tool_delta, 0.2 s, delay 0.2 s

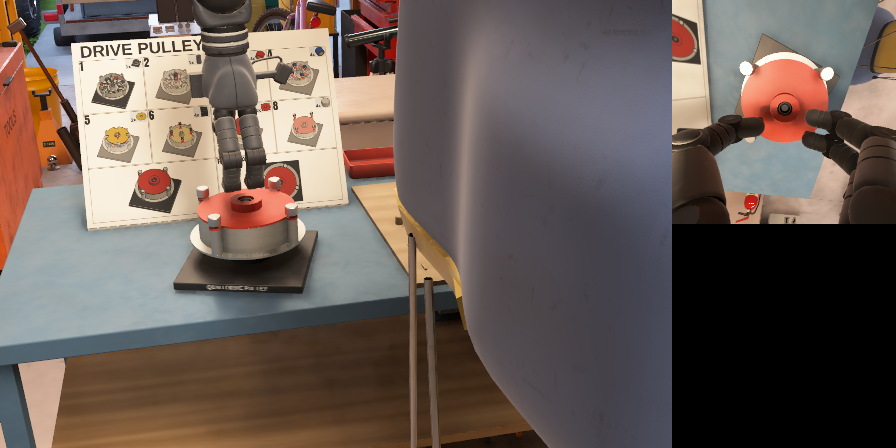R -145 404 1029, 0 100 0, 29 0 -96, 46, tips 0 -35 158, 15 33 160, -15 34 160. Camera 534, -1 42 91, 100 2 0

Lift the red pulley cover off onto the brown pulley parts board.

R508499534500500500500t500500500i500501501m500500501
